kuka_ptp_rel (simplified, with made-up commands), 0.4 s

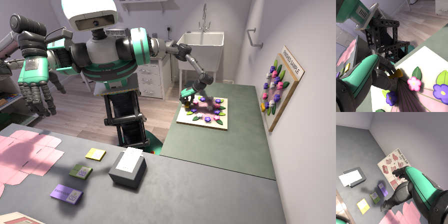R joints 109 40 -72 107 -106 98 -117, 487 -97 390, 0 0 -100, 100 0 0, 96, tips 15 -12 123, 21 106 124, 4 106 125, -13 107 122, -28 104 102. L joints -48 57 45 113 99 -106 -119, 193 432 52, 0 0 -100, 52 86 0, 12, tips 15 -32 124, 23 -59 125, 6 -58 126, -10 -43 56, -22 -41 51. Torso joints 282. Base. Camera 961 198 667, -75 10 -65, 19 98 -7

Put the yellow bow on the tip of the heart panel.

L: PTP_REL {A1 0.10, A2 0.05, A3 -0.57, A4 -0.33, A5 -0.27, A6 0.41, A7 -0.35}
L: GRIP(0.0)
